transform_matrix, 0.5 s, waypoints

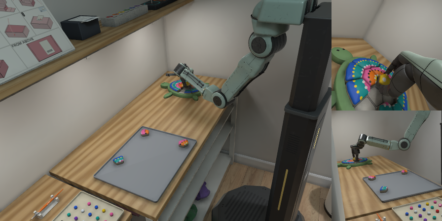R 707 -271 57, 11 -28 -95, 34 -89 30, 25, tips 19 25 149, 20 84 150, 8 54 76, -14 51 67. Base. Camera -294 1056 893, 57 -62 -53, -77 -63 -9
matrix: 0.935 0.336 0.112 0.707 0.354 -0.893 -0.279 -0.271 0.007 0.300 -0.954 0.057; gripper: 0.025; thumb: 0.019 0.025 0.149; index: 0.020 0.084 0.150; middle: 0.008 0.054 0.076; ring: -0.014 0.051 0.067
base: 0.000 0.000 0.000

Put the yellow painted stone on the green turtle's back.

matrix: 0.935 0.336 0.114 0.707 0.355 -0.892 -0.279 -0.271 0.007 0.302 -0.953 0.046; gripper: 0.009; thumb: 0.020 0.041 0.146; index: 0.022 0.068 0.147
